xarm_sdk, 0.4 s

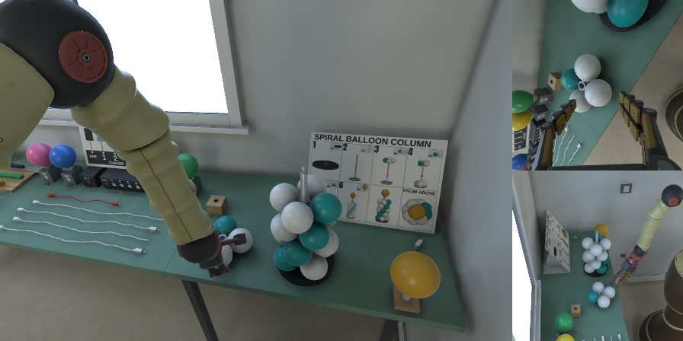R 508 173 116, 38 41 -83, -48 -68 -56, 89. Camera 192 -329 822, 57 56 -60, 63 -77 -10
arm.set_servo_cartesian([508.0, 173.2, 115.6, -145.8, -3.6, -37.7])
arm.set_gripper_position(572)

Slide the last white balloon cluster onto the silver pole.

arm.set_servo_cartesian([524.3, 194.9, 74.1, -145.9, -3.5, -37.6])
